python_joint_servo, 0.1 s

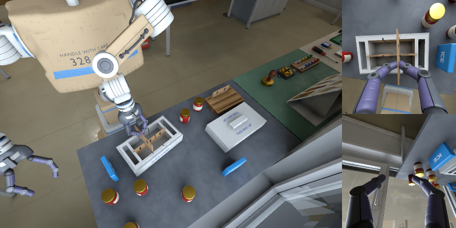R joints 90 68 -83 126 -69 -20 39, 439 -329 174, 55 15 -82, -26 96 0, 60, tips 0 -39 146, 0 38 146. L joints 116 -15 -116 84 -67 13 -71, 413 22 145, 25 8 -96, 19 -98 -4, 0, tips 0 5 145, 0 -8 146. Torso joints 517. Base. Camera 750 -44 741, -49 31 -82, 51 86 2
right.servo_j([1.574, 1.186, -1.447, 2.206, -1.202, -0.349, 0.680])
right.gripper.move(0.060)
right.move_thumb(0.000, -0.039, 0.146)
right.move_index(0.000, 0.038, 0.146)
left.servo_j([2.017, -0.255, -2.029, 1.470, -1.170, 0.226, -1.246])
left.gripper.move(0.000)
left.move_thumb(0.000, 0.005, 0.145)
left.move_index(0.000, -0.008, 0.146)
torso.move(0.517)
base.move(0.000, 0.000, 0.000)

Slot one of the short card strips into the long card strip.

right.servo_j([1.576, 1.185, -1.446, 2.206, -1.205, -0.348, 0.682])
right.move_index(0.000, 0.038, 0.147)
left.servo_j([1.996, -0.260, -2.038, 1.468, -1.165, 0.205, -1.239])
left.move_thumb(0.000, -0.018, 0.131)
left.move_index(0.000, 0.028, 0.121)
